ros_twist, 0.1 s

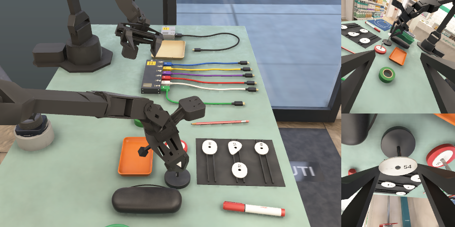R 396 -167 74, 38 19 -91, -38 92 4, 53. L 309 180 176, 16 -97 -18, -90 -22 37, 66. Camera 369 -737 647, 2 79 -61, 100 -3 -1

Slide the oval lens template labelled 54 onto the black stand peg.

right_twist: {linear: {x: -0.002, y: -0.001, z: -0.006}, angular: {x: 0.00, y: 0.00, z: 0.00}}
right_gripper: {position: 0.051}
left_twist: {linear: {x: 0.000, y: 0.000, z: 0.000}, angular: {x: 0.00, y: 0.00, z: 0.00}}
left_gripper: {position: 0.066}
